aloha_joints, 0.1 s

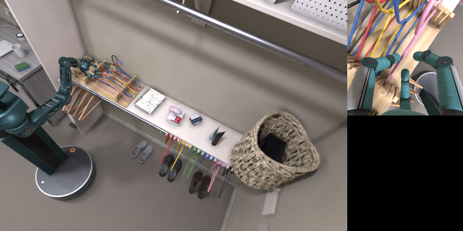R joints -99 67 89 -23 -96 156, 109 599 1153, 48 30 -83, 16 -95 -25, 33, tips 0 -20 153, 24 14 152, -24 14 152. Torso joints 567. Base. Camera 1013 -138 2320, -16 53 -83, 87 47 14
[-1.720, 1.174, 1.546, -0.399, -1.676, 2.720, 0.22, 0.000, -0.020, 0.153, 0.024, 0.014, 0.152, -0.024, 0.014, 0.152, 0.567, 0.000, 0.000, 0.000]

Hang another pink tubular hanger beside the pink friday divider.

[-1.704, 1.141, 1.562, -0.384, -1.657, 2.720, 0.22, 0.000, -0.019, 0.152, 0.024, 0.014, 0.152, -0.024, 0.013, 0.152, 0.567, 0.000, 0.000, 0.000]
